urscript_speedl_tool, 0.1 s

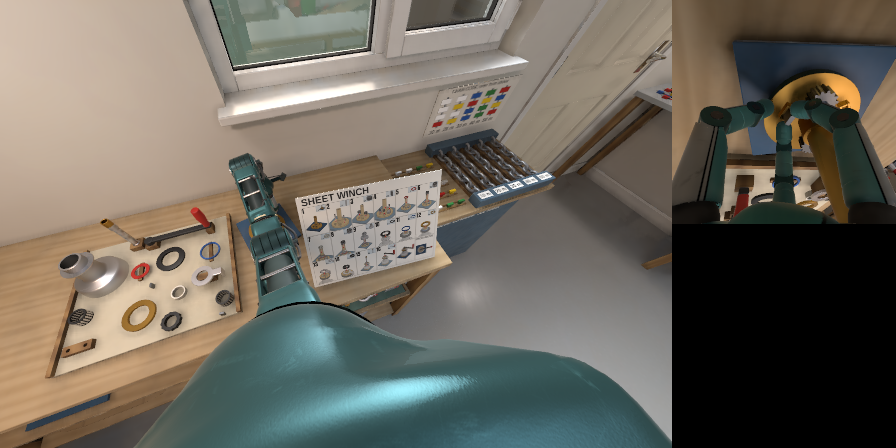R -255 657 498, 1 98 -17, 12 -17 -98, 19, tips 0 -21 152, 15 8 152, -14 8 152. Base. Camera 704, 0 83 56, 100 0 0

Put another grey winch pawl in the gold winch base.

speedl(in_tool([0.000, 0.000, 0.000, 0.00, 0.00, 0.00]), a=5)
rq_move(214)
set_thumb([0.000, -0.013, 0.000])
set_index([0.015, 0.003, -0.008])
set_middle([-0.015, 0.003, -0.009])
set_base([0.000, 0.000, 0.00])
